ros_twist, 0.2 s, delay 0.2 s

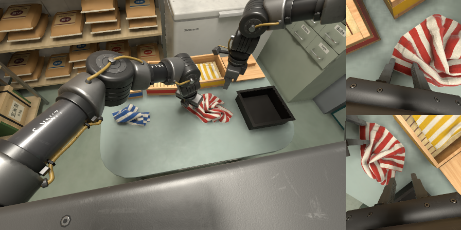R 532 -331 131, 0 0 -100, 86 -51 0, 36. L 517 -172 25, 18 -18 -97, -70 -72 0, 39. Camera 115 -13 673, 48 -9 -87, -18 -98 0

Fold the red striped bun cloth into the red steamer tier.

right_twist: {linear: {x: 0.000, y: 0.000, z: 0.000}, angular: {x: 0.00, y: 0.00, z: 0.00}}
right_gripper: {position: 0.036}
left_twist: {linear: {x: 0.001, y: 0.001, z: -0.006}, angular: {x: 0.00, y: 0.00, z: 0.00}}
left_gripper: {position: 0.039}
